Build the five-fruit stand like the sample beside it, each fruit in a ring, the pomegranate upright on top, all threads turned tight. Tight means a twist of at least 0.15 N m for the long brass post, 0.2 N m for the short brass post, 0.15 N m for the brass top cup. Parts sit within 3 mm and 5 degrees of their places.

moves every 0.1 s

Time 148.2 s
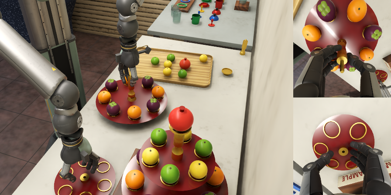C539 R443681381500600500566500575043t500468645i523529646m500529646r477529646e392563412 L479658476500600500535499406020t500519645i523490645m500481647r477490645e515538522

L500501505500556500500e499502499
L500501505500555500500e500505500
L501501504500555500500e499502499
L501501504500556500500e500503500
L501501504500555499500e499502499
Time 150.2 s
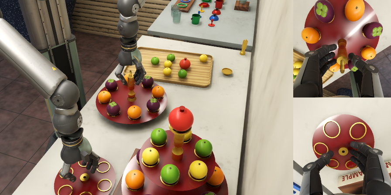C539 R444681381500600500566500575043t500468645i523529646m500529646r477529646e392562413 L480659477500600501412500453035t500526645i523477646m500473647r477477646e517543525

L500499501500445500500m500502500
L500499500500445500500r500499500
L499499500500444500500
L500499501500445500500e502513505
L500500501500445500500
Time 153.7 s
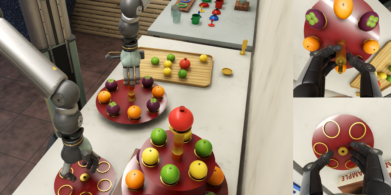C539 R444681381500600500566500575043t500468645i523529646m500529646r477529646e392562413 L480659477500600500488500599020t500517644i523490644m500479647r477491644e520555530

L498499498500555500500e496486491
L497499499500555500500
L497499499500555500500
L496499499500556501500e495486491
L496499500500556501500e494484490
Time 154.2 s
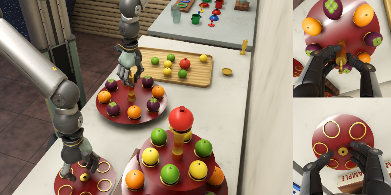C539 R444681381500600500566500575043t500468645i523529646m500529646r477529646e392562413 L481659476500600500585500553020t500517644i523490644m500480647r477491644e518547526

L496499500500556500500e492484490
L495499501500556500500e492484489
L495499501500556500500e491485489
L495499502500556500500e492490491
L496499502500555500500e497495496
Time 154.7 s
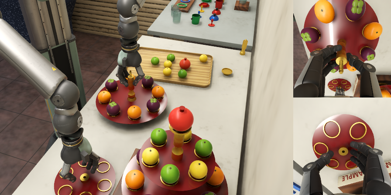C539 R444681381500600500566500575043t500468645i523529646m500529646r477529646e392562412 L480659475500600500593500463020t500517644i523490644m500480647r477491644e515539522

L496499502500555500500e498497497
L496499503500556500500e499499498
L497499503500555500500e499503499
L497499503500554500500e500502500
L497499503500556500500e502502501
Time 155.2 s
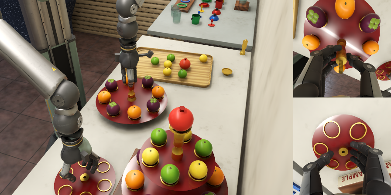C539 R444681381500600500566500575043t500468645i523529646m500529646r477529646e392562412 L479659476500600500506500400020t500517644i523490644m500480647r477491644e514539521

L498499503499555500500
L499499503499555500500e500500500
L499499503500555500500e500502500
L499499503500554500500e501503501
L500499502499555500500e503503503
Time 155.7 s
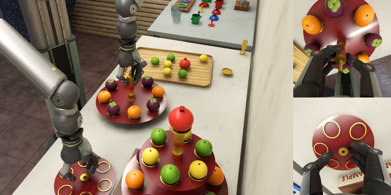C539 R444681381500600500566500575043t500468645i523529646m500529646r477529646e392562413 L479659477500600501424500435020t500516644i523490644m500479647r477491644e514539521

L500499502499555500500e501500501
L500499502500555500500t500490496
L500499501500553500500t500492497m500511497
L500499500500544501500t500497499m500504499
L500499500499532501500t500501500m500499500
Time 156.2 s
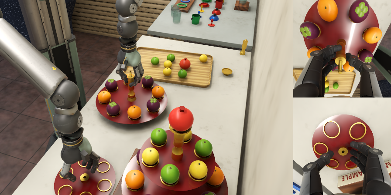C539 R444681381500600500566500575043t500468645i523529646m500529646r477529646e392562413 L479659477500600501405500530021t500516644i523490644m500478648r477491644e512535520

L499499500499517500500i500499500r500499500
L499499500500504500500t500501500i500498500r500498500
L499500501500489500500t500501500m500500499
L500500502500476500500t500503499i500496500m500498499r500496500
L500499502500461500500t500508500i500490501m500495499r500490501
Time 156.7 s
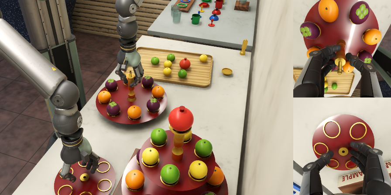C539 R444681381500600500566500575043t500468645i523529646m500529646r477529646e392562413 L479659477500600500401500516026t500519644i523487644m500475647r477488644e513535520

L499499501500450500500i500489502r500489502
L499499501500445500500t500506501i500491502m500498500r500490502
L500499500500445500500i500494501m500502500
L500499500500445500500m500503500
L500500500500445500500m500503500r500498501e503514504
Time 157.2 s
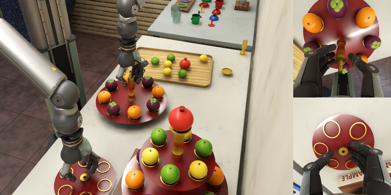C539 R444681381500600500566500575043t500468645i523529646m500529646r477529646e392562413 L479659476500600501435500424034t500525645i523476646m500474647r477477646e517544524

L500500500500445500500
L500499500500444500500
L500499501500444500500
L501499501500445500500
L501499501500444500500
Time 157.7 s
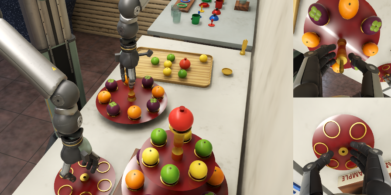C539 R444681381500600500566500575043t500468645i523529646m500529646r477529646e392562413 L479659476500600500534500406033t500526645i523476646m500475647r477476647e519552528

L501499501500445500500
L500500501500446500500e500512503
L501500501500445500500
L501499501501445500500e499501499
L501499502500445500500
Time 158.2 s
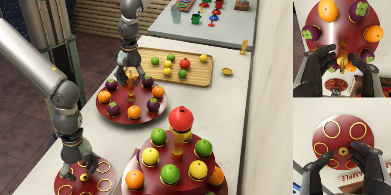C539 R444681381500600500566500575043t500468645i523529646m500529646r477529646e392562413 L480659476500600500598500480033t500526645i523476646m500475647r477476647e519557530

L500499501500444500500e500497499
L500500503500444500500
L501499502500445500500e500500500
L500500503500444501500e500499500
L500499502500445500500e500496499
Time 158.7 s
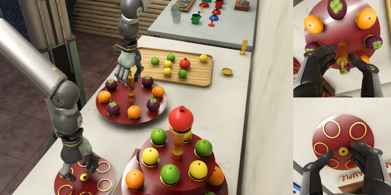C539 R444681381500600500566500575043t500468645i523529646m500529646r477529646e392562413 L480659476500600500574500568033t500526645i523476646m500475647r477476647e519557530

L500499502500445500500e499499498
L499499502500445500500e500503501
L499499503500444501500e500500500
L499499503500445501500
L499499502500447500500t500498500i500501500m500502500r500502500
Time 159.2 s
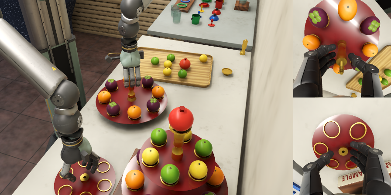C539 R444681381500600500566500575043t500468645i523529646m500529646r477529646e392562413 L480659477500600500479500598033t500526645i523476646m500475647r477476647e520558531

L499500502500456500500t500495500i500504500m500506500r500506500e499510502
L500499502500468500500i500508500m500509500
L500499502500483500500t500495500i500509500m500505500r500505500
Lt500495500i500504500m500500499r500505500
Lt500495500i500504500m500500499r500505500
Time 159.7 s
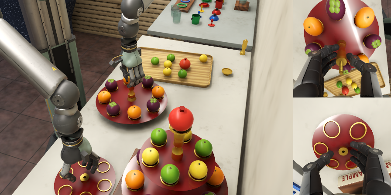C539 R444681381500600500566500575043t500468645i523529646m500529646r477529646e392562413 L479659477500600500435500576024t500520645i523484646m500478647r477483647e520561532

Lt500499500i500499500m500503499r500501500
Lt500495498i500502500m500507499r500502499
Lt500490496i500505499m500511498r500504498
L500499501500502500500t500487495i500507498m500512497r500506498
L500499501500511500500r500505498
L500499501500524500500t500487495i500505498m500513496r500504499
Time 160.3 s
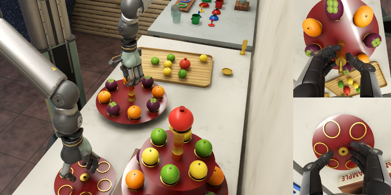C539 R444681381500600500566500575043t500468645i523529646m500529646r477529646e392562413 L479659477500600500440500580021t500517644i523490645m500479647r477489645e520561532

L500499500500539500500m500514496r500503499
L500499500499549500500e499487494
L500499500499553500500m500513496r500501500
L500499500500555500500t500488495i500500501
L500499500500556500500t500489496e497486492
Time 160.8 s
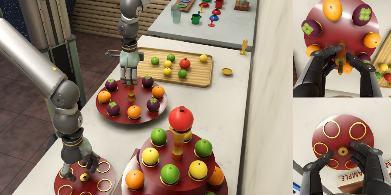C539 R444681381500600500566500575043t500468645i523529646m500529646r477529646e392562413 L480659477500600500514500599021t500517644i523492644m500479647r477492644e519555530

L499499500500555500500r500499501
L499499500500556500500i500499500m500512497r500499500e497484493
L498499500499556500500t500490496
L498499500500555500500r500499500
L498499500500556500500t500491496i500499500e494485491
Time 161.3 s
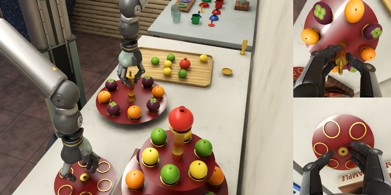C539 R444681381500600500566500575043t500468645i523529646m500529646r477529646e392562413 L480659477500600500596500528021t500517645i523491645m500479647r477491644e518547526

L497500500500555500500
L497500501500555500500e493484490
L497499501500555500500t500489496
L498500501500556500500t500487496i500501500r500501500e496495495
L498500501500556501500
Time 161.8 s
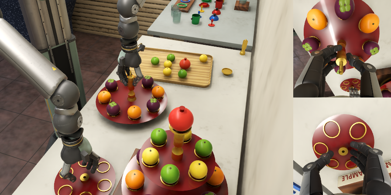C539 R444681381500600500566500575043t500468645i523529646m500529646r477529646e392562413 L480659476500600500573500432021t500518645i523491645m500480647r477490645e515539522

L497499502500556501500e499502499
L497500502499555500500t500488496
L497500502499555500500t500490496i500499500r500499500e498501498
L497500503500556500500t500491496m500510497e501503500
L498500503500555500500t500492497i500498500r500498500e499503499
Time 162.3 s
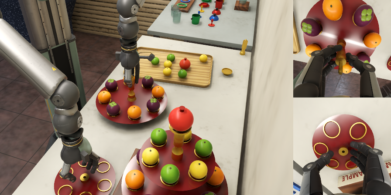C539 R444681381500600500566500575043t500468645i523529646m500529646r477529646e392562413 L480659476500600500488500401021t500517645i523491645m500479648r477491645e514539521

L498500503500555500500t500493497e502503501
L498500503499556500500m500511496
L499500503499555500500t500492497m500512496e500501500
L499499503500555500500t500491496i500501500m500513496r500501500e500503500
L500500503500554500500t500490496e501503501
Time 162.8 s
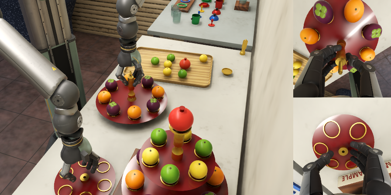C539 R444681381500600500566500575043t500468645i523529646m500529646r477529646e392562413 L479659476500600500405500470021t500517645i523490645m500478647r477489645e514539521

L500500502500553500500t500492497m500510497
L500499502500543500500t500498499m500503499
L500499502499532500500t500501500i500499500m500499500r500499500
L500499501499517500500i500498500r500498500
L500500501500504500500t500501500i500497500r500497500
